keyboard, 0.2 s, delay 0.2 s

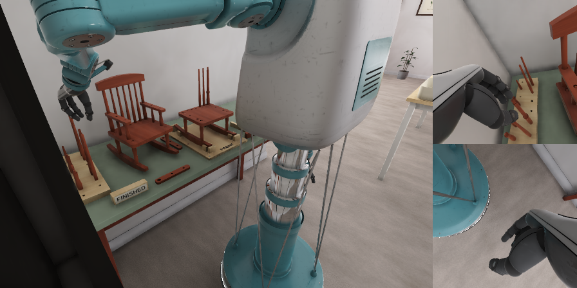R 452 718 900, 50 75 -44, -56 67 50, 24, tips 15 19 124, 16 74 126, 6 43 74. L -421 281 683, 6 97 23, 97 0 -25, 23, tips 15 -28 124, 24 -66 126, 7 -66 125. Base. Camera 1260, 0 49 87, 100 0 0

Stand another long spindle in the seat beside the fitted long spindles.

L> a5 f41 s16 i1 q1
